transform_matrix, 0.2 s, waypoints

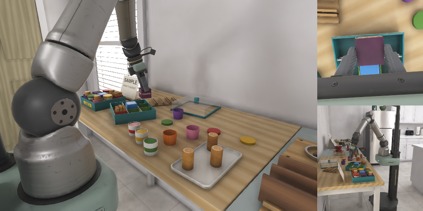R 507 299 134, 26 -10 -96, -36 -93 0, 47. Base. Camera -39 -409 339, 63 71 -31, 74 -67 -1
matrix: 0.894 -0.365 0.261 0.507 -0.349 -0.931 -0.104 0.299 0.281 0.002 -0.960 0.134; gripper: 0.047
base: 0.000 0.000 0.000

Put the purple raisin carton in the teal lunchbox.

matrix: 0.892 -0.372 0.257 0.503 -0.358 -0.928 -0.101 0.308 0.276 -0.003 -0.961 0.129; gripper: 0.046
